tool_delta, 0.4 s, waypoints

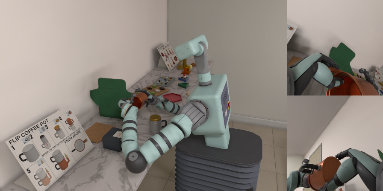R -28 589 1301, -41 -9 -91, -52 -79 31, 81, tips 12 -14 102, 17 91 104, 3 93 104. L -102 591 1271, 42 20 89, 91 -8 -41, 28, tips 12 -18 104, 18 -56 105, 3 -61 105. Base. Camera 832, -1 40 92, 100 3 0

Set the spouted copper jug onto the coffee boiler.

R500500500500500500497t500507503i500492502m500492502 L500500500500500500485t505474492i498512496m501513495 B500500500
